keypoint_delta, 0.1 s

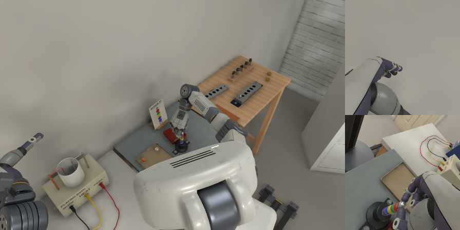R 46 986 801, -1 100 0, -47 0 -88, 3, tips 18 33 105, 18 59 108, 6 43 71, -10 40 63, -21 39 57. L -387 478 388, 3 3 100, 99 16 -3, 96, tips 15 12 123, 21 -106 124, 4 -106 125, -13 -107 122, -28 -104 102. Base. Camera 1098, 0 73 69, 100 0 0

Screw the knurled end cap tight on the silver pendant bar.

R500501501503500492497500508t500506498i501493497m500500497r500500497l501500498 L501500500
